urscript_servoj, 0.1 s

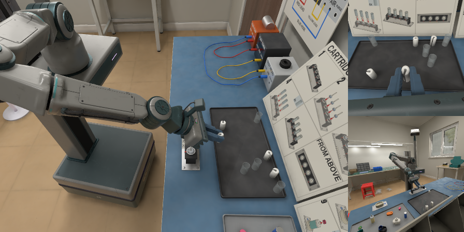R joints 74 74 60 110 28 -10 75, 643 -178 108, 77 25 -58, 31 -95 0, 13. Torso joints 534. Base. Camera 617 -579 652, -18 63 -76, 97 22 -4
servoj([1.2924, 1.2847, 1.0544, 1.9154, 0.4908, -0.1685, 1.3121])
rq_move(225)
set_torso([0.534])
set_base([0.000, 0.000, 0.0000])

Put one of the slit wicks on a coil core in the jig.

servoj([1.3506, 1.2427, 1.0615, 2.0423, 0.4565, -0.0980, 1.2692])
rq_move(254)
set_base([0.000, 0.000, 0.0005])
